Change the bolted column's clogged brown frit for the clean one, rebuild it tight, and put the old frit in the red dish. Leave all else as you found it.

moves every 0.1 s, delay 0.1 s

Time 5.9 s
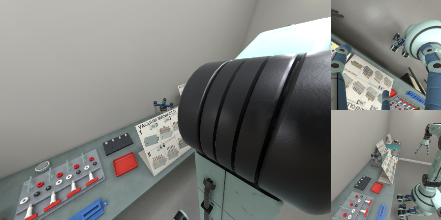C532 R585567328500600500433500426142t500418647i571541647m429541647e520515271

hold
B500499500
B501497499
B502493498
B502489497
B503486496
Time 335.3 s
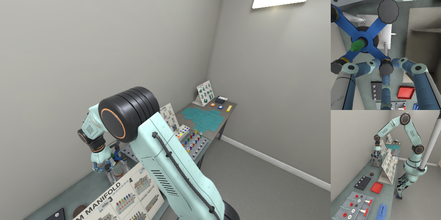C532 R420646339500600500527500404026t500479647i519511648m482511647e482534302

Rt500504498i491495496m506496497
Rt500508496i486492493m511494494
Rt500509495i486492493m511494494
Rt500508496
Ri487493494
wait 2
R500500500500522500500
R500500500500545500500
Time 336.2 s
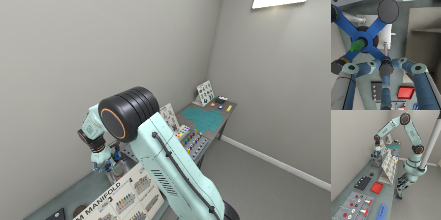C532 R420647339500600500514500401024t500480646i518510647m483510646e482535302

R500500500500552500500t500508497i486493494m511494495
R500500500500553500500t500510496i484492493m512493494
R500500500500553500500t500511495i483491491m514492493
R499500500500554500500t500512495i482491491
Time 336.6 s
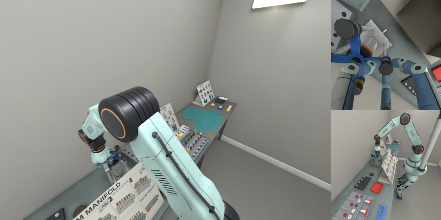C532 R420647339500600500439500421024t500480646i518510647m483510646e482534302

R499500500500554500500
R500499500500553500500m514492493
R500500500500553500500
R499500500500554500500
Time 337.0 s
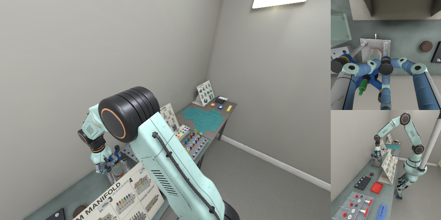C532 R420647339500600500402500479024t500480646i518509647m483510646e482534302

R499500500500554500500
R500500500500553500500
R500500500500553500500
R499500500500554500500
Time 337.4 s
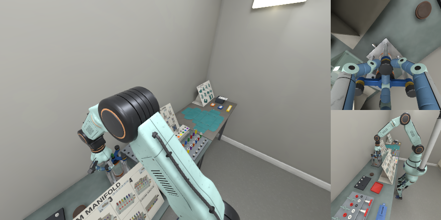C532 R420647339500600500418500557023t500480646i517509647m483510646e482534302

R499500500500553500500
R500500500500553500500
R500500500500554500500
R499500500500554500500
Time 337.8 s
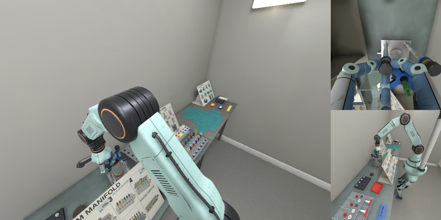C532 R420647339500600500484500599023t500480646i517510646m483509646e481535302

R499500500500554500500
R499500500500553500500
R500500500500553500500
R500500500500554500500
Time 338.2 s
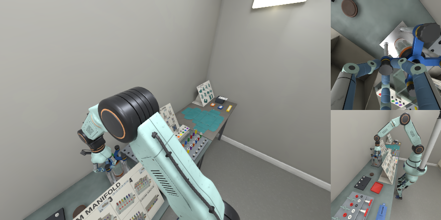C532 R420647338500600500568500573023t500480646i517510647m483510646e481535302

R499500500500553500500
R499500500500553500500
R500500500501553500500
R500500500501551500500t500509496i487493494m512494494
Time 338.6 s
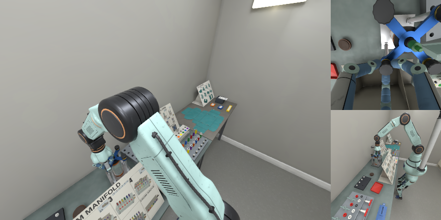C532 R420647338500600500599500511023t500481646i517510647m483510646e481535302

R500500500500534500500t500503498i496498498m504498498
Rt500499500i501501500m499500500
R500500500500482500500t500497500i502502500m497501500
R500500500500457500500t500495500i504502500m496502500
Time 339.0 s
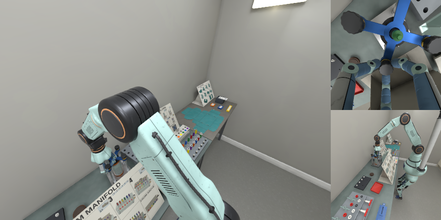C532 R420647338500600500597500475026t500479646i518511647m481511646e482534302

R500500500500447500500t500493500i506503499m495504500
R500500500500445500500t500495500
R500500500500445500500i503501500
R500500500500445500500m499500500
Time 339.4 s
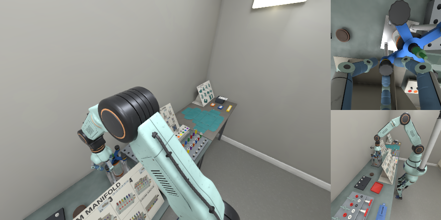C532 R420647338500600500586500552039t500473646i524514646m477514646e482534302

R500500500500445500500
R500500500500445500500
R500500500500444500500
R500500500500444500500
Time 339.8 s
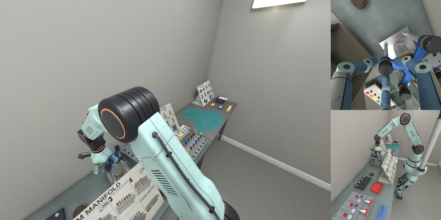C532 R420647338500600500519500598039t500472646i524514647m476514646e482534302

R500500500500445500500
R500500500500445500500
R500500500500445500500
R500500500500445499500
